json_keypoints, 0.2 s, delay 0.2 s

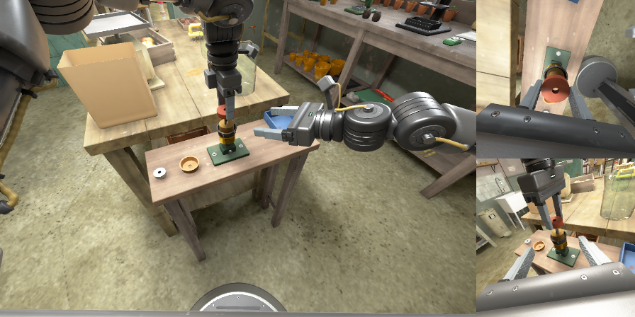R 517 -71 192, 48 82 -31, 87 -50 0, 87. L 584 39 180, 0 0 -100, -91 -41 0, 51. Camera 128 0 495, 66 1 -76, 1 -100 0
{"right": {"points": [459.6, -169.8, 229.2, 470.7, -44.2, 192.2, 563.2, -97.8, 192.4]}, "left": {"points": [584.5, 39.1, 300.2, 551.5, 24.3, 180.4, 616.5, 53.5, 180.0]}}

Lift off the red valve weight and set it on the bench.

{"right": {"points": [459.5, -169.5, 229.1, 470.7, -44.0, 192.2, 563.2, -97.8, 192.3]}, "left": {"points": [566.1, 109.7, 321.1, 536.8, 95.3, 201.2, 594.8, 124.3, 201.0]}}
